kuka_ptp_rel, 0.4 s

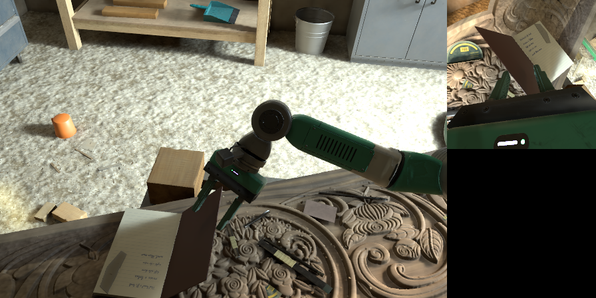R joints -95 38 96 111 -6 -80 100, 460 266 843, 46 45 -77, 86 -44 26, 50. Torso joints 176. Camera 379 761 1476, 8 -73 -67, -99 -12 1

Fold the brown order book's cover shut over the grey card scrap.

PTP_REL {A1 14.42, A2 6.85, A3 -4.12, A4 -5.46, A5 -4.05, A6 -5.64, A7 6.90}
